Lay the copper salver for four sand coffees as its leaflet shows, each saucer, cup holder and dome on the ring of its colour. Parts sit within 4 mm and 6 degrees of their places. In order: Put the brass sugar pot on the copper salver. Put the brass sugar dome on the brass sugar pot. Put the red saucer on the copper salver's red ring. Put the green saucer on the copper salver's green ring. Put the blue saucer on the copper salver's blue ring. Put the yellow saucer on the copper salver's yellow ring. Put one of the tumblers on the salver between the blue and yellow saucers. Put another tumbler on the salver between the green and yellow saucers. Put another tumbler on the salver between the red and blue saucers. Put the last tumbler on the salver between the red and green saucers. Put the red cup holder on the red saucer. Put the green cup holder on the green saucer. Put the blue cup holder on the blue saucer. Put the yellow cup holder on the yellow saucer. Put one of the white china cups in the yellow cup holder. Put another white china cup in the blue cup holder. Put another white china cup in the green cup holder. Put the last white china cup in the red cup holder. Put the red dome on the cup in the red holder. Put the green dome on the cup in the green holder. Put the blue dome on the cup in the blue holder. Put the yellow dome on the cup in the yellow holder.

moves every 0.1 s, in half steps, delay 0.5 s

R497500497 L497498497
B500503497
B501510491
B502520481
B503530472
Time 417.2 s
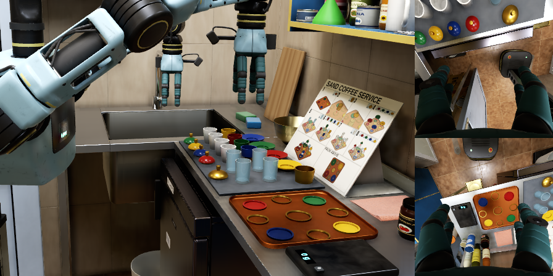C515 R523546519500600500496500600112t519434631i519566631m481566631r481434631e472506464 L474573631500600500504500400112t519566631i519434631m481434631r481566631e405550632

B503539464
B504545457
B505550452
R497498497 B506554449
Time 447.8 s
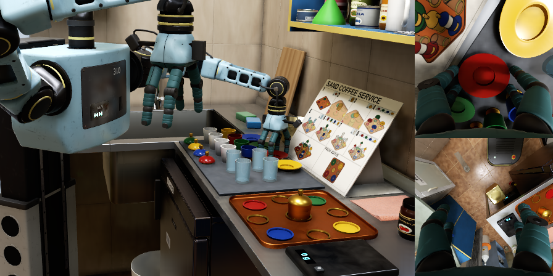C515 R488546465500600500536500593112t519434631i519566631m481566631r481434631e416510447 L559622659500600500439500420088t519552631i519448631m481448631r481551631e485551673

hold
Lt500495500i500504500m500506500r500495500
Lt500499500i500504500m500501500r500495500
Li500504500r500495500
Li500505500r500495500
Lt500497500i500503500m500505500r500497500
Lt500493501i500508501m500511501r500492501
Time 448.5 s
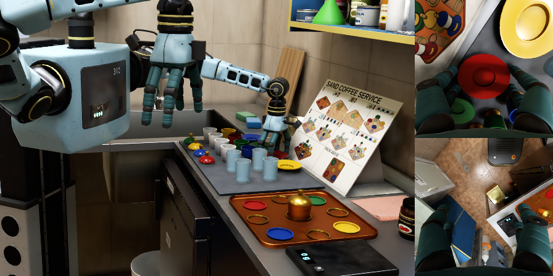C515 R488546465500600500536500593112t519434631i519566631m481566631r481434631e416510447 L559622659500600500439500421083t519549631i519450631m481451631r481550631e485551673

Lt500489500i500513500m500516500r500486500
Li500515500m500516500r500485500
L496490498
L496474498m500516500
L495448494
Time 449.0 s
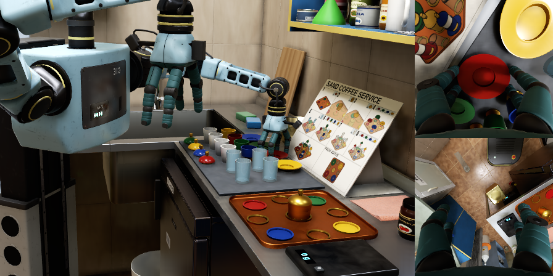C515 R488546465500600500536500593112t519434631i519566631m481566631r481434631e416510447 L559622659500600500439500421080t519548631i519452631m481452631r481547631e485551673

L494418487
L489404462500498500500
L480408430
L473428400501496502500
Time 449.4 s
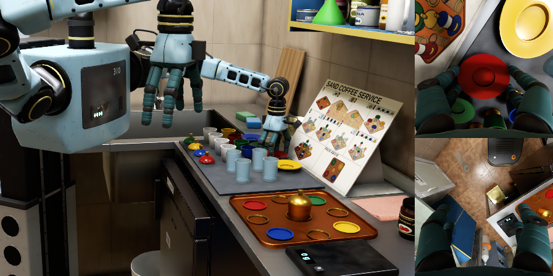C515 R488546465500600500536500593112t519434631i519566631m481566631r481434631e416510447 L558621659500600500439500421078t519547631i519453631m481452631r481546631e484551673

L469448380500494503500
L466468369498492501500e530498485
L465482365498492501500e536498480
L463490363498494501500e543500474
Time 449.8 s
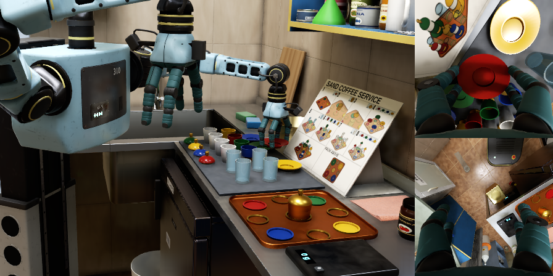C515 R488546465500600500536500593112t519434631i519566631m481566631r481434631e416510447 L557607654501600500440500420078t519547631i519453631m481452631r481546631e483549674

L462496362498494501500e550504466
L462498362500494500500e555506459
L462498362500492500500
L463502363
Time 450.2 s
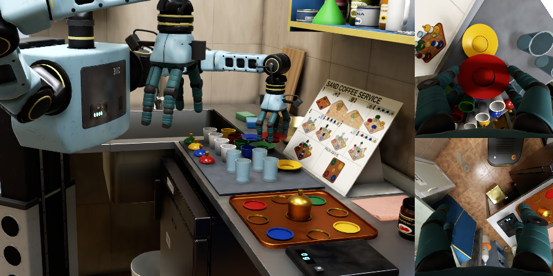C515 R488546465500600500536500593112t519434631i519566631m481566631r481434631e416510446 L552600632501600500443500418078t519547631i519453631m481452631r481546631e486548672

L462504365498494501500
L463510366497494500500
L463516366497492500500
L464526368
